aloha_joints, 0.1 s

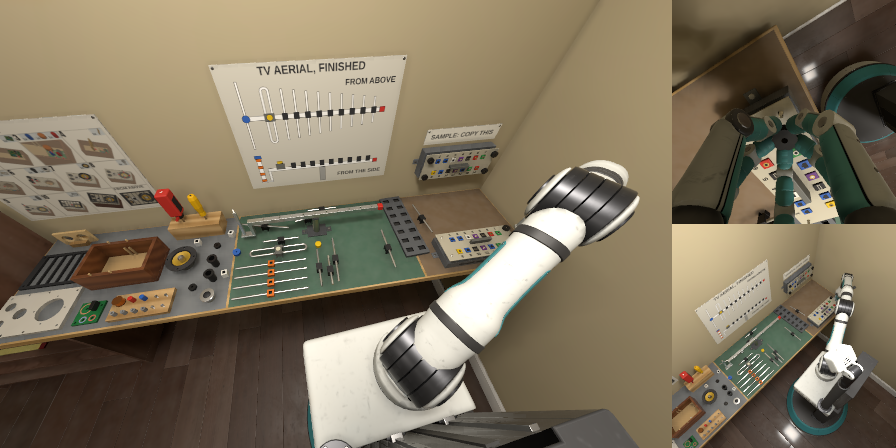R joints 66 46 70 0 64 -159, 335 -602 105, 0 1 -100, -6 100 1, 19, tips 0 -18 146, 17 -6 146, 10 14 145, -9 14 145, -15 -5 145. Torso joints 665. Base. Camera 16 165 758, 63 -14 -77, -23 -97 0
[1.143, 0.800, 1.225, 0.004, 1.119, -2.778, 0.12, 0.000, -0.018, 0.146, 0.017, -0.006, 0.146, 0.010, 0.014, 0.145, -0.009, 0.014, 0.145, -0.015, -0.005, 0.145, 0.665, 0.000, 0.000, 0.000]

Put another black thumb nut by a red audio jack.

[1.147, 0.818, 1.197, 0.002, 1.128, -2.785, 0.03, 0.000, 0.000, 0.135, -0.009, 0.002, 0.128, -0.002, -0.007, 0.129, 0.003, -0.007, 0.130, 0.007, 0.004, 0.130, 0.665, 0.000, 0.000, 0.000]
